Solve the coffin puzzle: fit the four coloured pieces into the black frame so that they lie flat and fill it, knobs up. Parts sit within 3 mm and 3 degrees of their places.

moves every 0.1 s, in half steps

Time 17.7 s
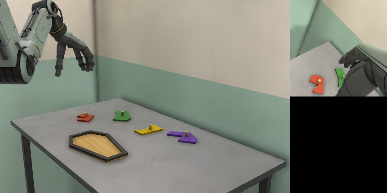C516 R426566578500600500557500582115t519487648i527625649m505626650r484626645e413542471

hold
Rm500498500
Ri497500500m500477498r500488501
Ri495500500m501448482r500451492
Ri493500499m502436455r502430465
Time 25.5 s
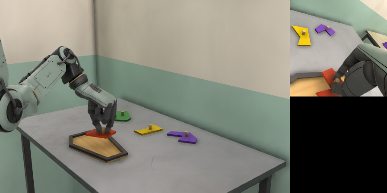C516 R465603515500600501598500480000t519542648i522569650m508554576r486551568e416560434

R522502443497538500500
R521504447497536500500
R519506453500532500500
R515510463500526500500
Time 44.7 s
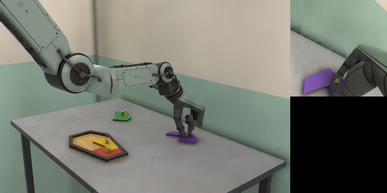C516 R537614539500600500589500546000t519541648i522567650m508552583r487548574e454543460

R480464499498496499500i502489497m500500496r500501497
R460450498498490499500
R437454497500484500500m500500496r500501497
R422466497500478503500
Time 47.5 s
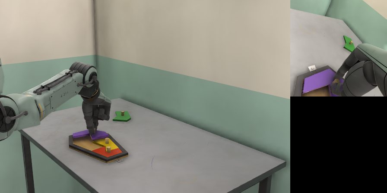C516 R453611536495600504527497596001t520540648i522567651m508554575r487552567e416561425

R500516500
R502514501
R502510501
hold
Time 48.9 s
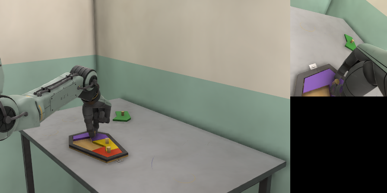C516 R453613536495600504527497596006t519537648i522570651m508554576r487552567e416561425

R500484503t500489500i498513499m500499505r500497507
R505470519500502500500t500492500m500499510r500497508
R513462540t500497500i499505500r500499507
R521472562498502499500t500502500r500499505
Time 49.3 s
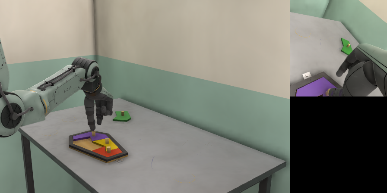C516 R455607542495600504528497596020t519528648i520582650m508552585r487549577e418561430

R527490577497502497500t500503500m500500503r500500504
R531500591497502497500m500500503
R531500597r500500501
R533498598500502497500m499500502
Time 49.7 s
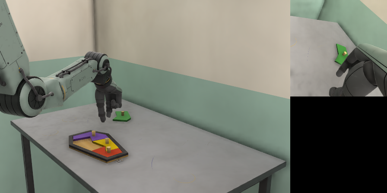C516 R462607562496600502529499596017t519531648i520582650m508552588r487549580e426556449

R534500596498504496500
R532500592
R530498588500502497500
R527500577500502497500
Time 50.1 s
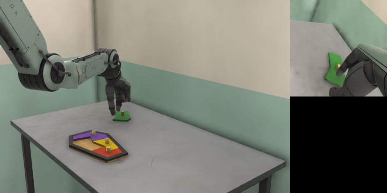C516 R469607582498600500531501595017t519531648i520582650m508552589r487548580e433545469

R521502565500502497500
R519506558
R517508551
R515512541500502497500
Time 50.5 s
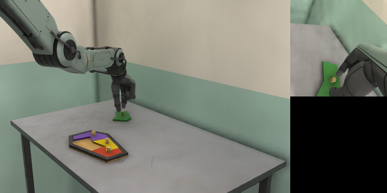C516 R472608593499600499532501595017t519531648i520582650m508552589r487548580e438533485

R511510530
R504504514
hold
hold
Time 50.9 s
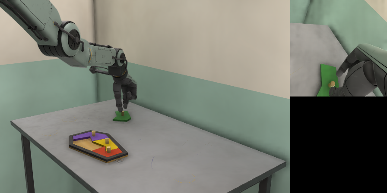C516 R474609597500600499532501595017t519531648i520582650m508552589r487548580e440526490

hold
R500514500501500498500t500502500i500498500
R501526498503498500500t500504500i500496500
R500526497503498500500i500496500
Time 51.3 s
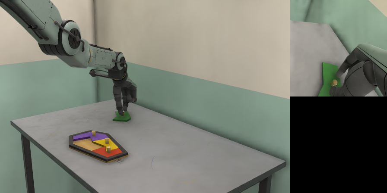C516 R474613597500600500532500595013t519534648i520579650m508552589r487548580e440525491

R500520500t500503500i500496500
R500514500t500503500i500495500
R500506500t500503500
Rt500503500i501495500
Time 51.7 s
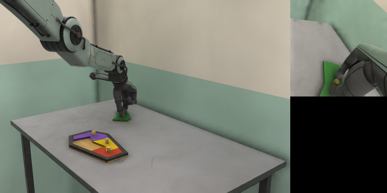C516 R474615597500600501532499595008t520537648i521575650m508552589r487548580e441523493

Rt500503500i501495500
Rt500503500i501495500
Rt500499500i501494500
Ri501494500
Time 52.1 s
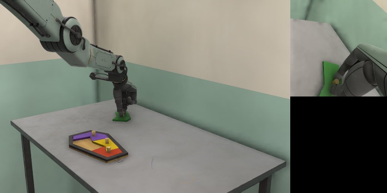C516 R474615597500600501532499595004t520538649i522570651m507552589r487548580e441523492

Ri501494500
R498502499i501493499
R500498497t500504499i500496498
Rt501509498i501494497m501500497r500500497
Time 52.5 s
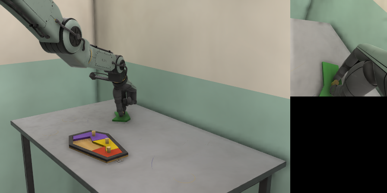C516 R474615597500600501532499595004t520536649i522565651m507552589r487548580e441524492

R500498500t501513497i501492497m501500496r500500496
Rt501511497i501491497
Rm500500496r500500497
Rt501509498m500500496r500500497
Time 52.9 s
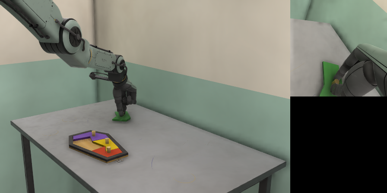C516 R474615597500600501532499595001t520539648i522566650m508552584r487549575e441524492

R500492500m500500496r500500497e500490500
R500478500m500500496r500501497e500476500
R500464500i502490497m500500496r500501497e500464500
R500452500e498466496
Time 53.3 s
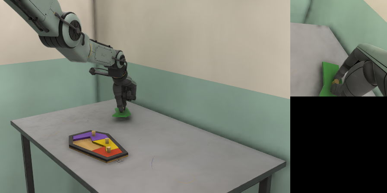C516 R474609597500600501532499595001t519539648i522566650m508552579r487549571e441520492

R500446500m500501497r500501497e496472492
R498456499e498466496
R500460500e500460500
R500460500m500501499r500502499e500460500
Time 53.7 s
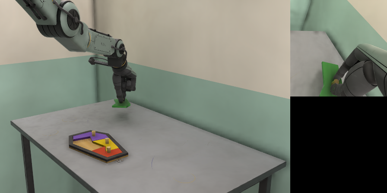C516 R474598597500600501532499595002t519539648i523566650m508553576r487550568e440513491

R500460500e500460500
R500464497e502458501
R500460500e500458500
R500460500e500460500
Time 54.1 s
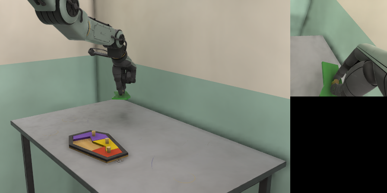C516 R474590597500600501532499595002t519539648i523566650m508554576r487552568e440504491

R500462500e500458500
R500468500e502450507
R500480500e504458508
R500494500e502482504
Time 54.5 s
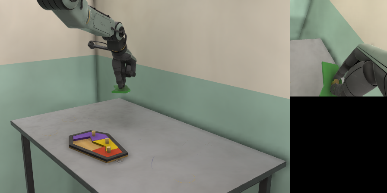C516 R474584596500600500532499595002t519539648i523566650m508554576r487552568e441494492

hold
hold
hold
hold
R498502493500508500500
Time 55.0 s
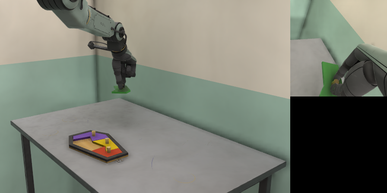C516 R474585597500600501532499595002t519539648i523566650m508554576r487552568e441494492

R496504483500516500500
R491506474500522500500
R489506467500528500500
R488510461500534500500
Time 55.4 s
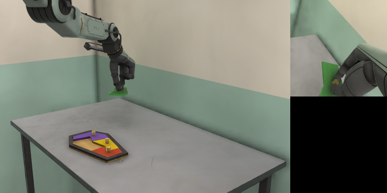C516 R472586591500600501547499588002t519539648i523566650m508554576r487552568e436504484

R488510461500536500500
R487510463498536499500
R488510461498538499500
R487512460500538500500
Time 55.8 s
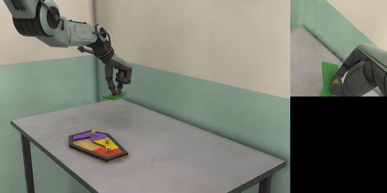C516 R470588583500600501570499572002t519539648i523566650m508554576r487552568e429511477

R487512460500536500500
R487512460497536500500
R487510460497538500500
R487512460498538499500t502510497
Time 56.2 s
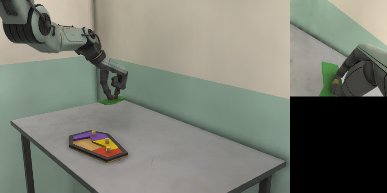C516 R467591574500600501587500549002t519539648i523566650m508554576r487552568e425515472

R487510460498536499500
R487510460499536502500
R487510460499536502500
R488510461497536500500
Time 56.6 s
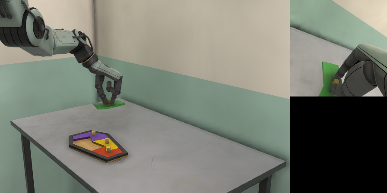C516 R464593565500600501597500523002t520539648i522566650m508554576r487552568e422517470

R485512462497536500500
R487512460500538500500
R487510460500538500500
R487510460499536502500
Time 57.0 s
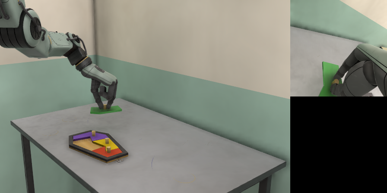C516 R461595556501600501600499495002t520539648i522566650m508554576r487552568e419517470

R487512460497536500500
R488512458497536500500
R488510461499536502500
R488510461499538502500
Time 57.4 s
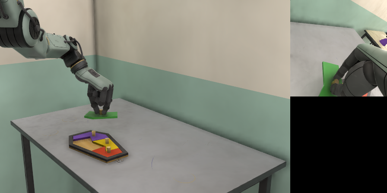C516 R458598547500600501595500467002t520539648i522566650m508554576r487552568e419517470

R488510461499538502500
R488510461499536502500
R487510460499536502500
R487510460497536500500
